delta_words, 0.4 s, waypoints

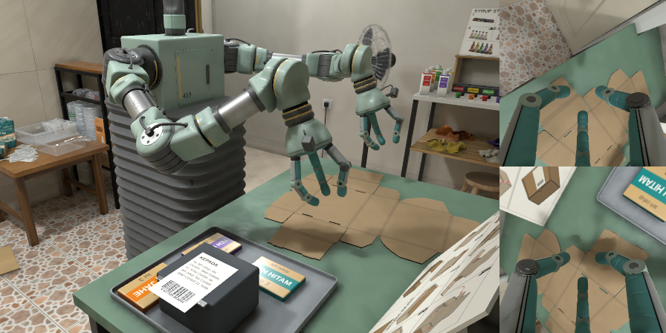R 155 338 694, 36 90 -24, -74 43 51, 45, tips 0 -31 147, 26 15 147, -27 15 147. L 376 339 1023, 36 90 -24, 75 -43 -50, 45, tips 0 31 146, 26 -15 146, -26 -15 146. Base. Camera 454, 0 38 93, 100 -1 0

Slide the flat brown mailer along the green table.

R right 37 down 78 near 49 ccw 2 tipleft 1 open 1t500500500i501500500m499500500 L right 32 down 77 near 30 ccw 2 open 1t500500500i501500500m499500500 B500500500
